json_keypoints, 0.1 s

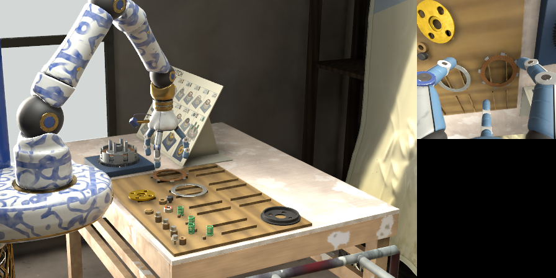R 400 267 94, 0 1 -100, 40 92 1, 119, tips 0 -68 146, 59 34 147, -59 34 147. Base. Camera 144 -1590 708, 20 94 -29, 98 -21 1
{"arm": {"points": [400.3, 266.0, 214.5, 372.7, 203.2, 93.8, 428.2, 331.2, 95.1], "thumb": [0.0, -67.5, 146.4], "index": [58.5, 34.1, 146.8], "middle": [-59.0, 33.8, 146.7]}, "base": [0.0, 0.0, 0.000]}

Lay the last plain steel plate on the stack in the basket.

{"arm": {"points": [428.5, 222.6, 204.4, 402.3, 158.7, 83.9, 455.7, 288.0, 84.9], "thumb": [0.0, -67.8, 146.4], "index": [58.2, 33.6, 146.6], "middle": [-59.2, 34.0, 146.7]}, "base": [-0.1, 0.0, 0.000]}
